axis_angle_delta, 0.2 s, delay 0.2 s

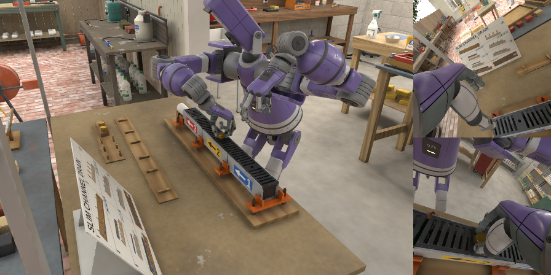R 379 96 133, 1 -1 -100, -78 62 -1, 19, tips 14 28 124, 24 62 126, 6 64 125, -10 40 61. L 479 322 317, 0 0 -100, -99 17 0, 71, tips 15 -4 125, 24 -90 125, 6 -90 126, -10 -40 66. Base. Camera 1237 850 728, -63 -61 -47, -70 72 0

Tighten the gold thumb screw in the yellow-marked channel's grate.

right position: 0.0 0.0 0.0; rotation: 0.02 0.01 -1.00 45.7; gripper: 0.4; thumb: 0.3 1.8 -0.5; index: -0.2 -1.0 -0.3; middle: 0.0 -0.8 -0.3; ring: 0.0 0.1 -0.4
left position: 0.0 0.0 0.0; gripper: 7.2; thumb: 0.0 0.1 0.0; index: 0.0 0.0 0.0; middle: 0.0 0.0 0.0; ring: 0.0 0.0 0.0
base: 0.0 0.0 0.0
